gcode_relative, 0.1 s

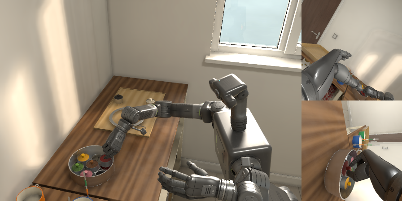R 628 -70 930, 65 -5 -76, 4 100 -3, 4, tips 17 33 124, 16 59 126, 6 45 63, -10 43 55, -22 42 51. L 354 303 1218, 59 -80 -14, -79 -53 -29, 96, tips 15 12 123, 21 -106 124, 4 -106 125, -13 -107 122, -28 -104 102. Base. Camera 465 926 1858, -4 -84 -53, -100 4 1

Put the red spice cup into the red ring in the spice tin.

T1 G91 G1 X0.2 Y0.0 Z-4.6 A0.0 B0.0 C0.0 S0.0
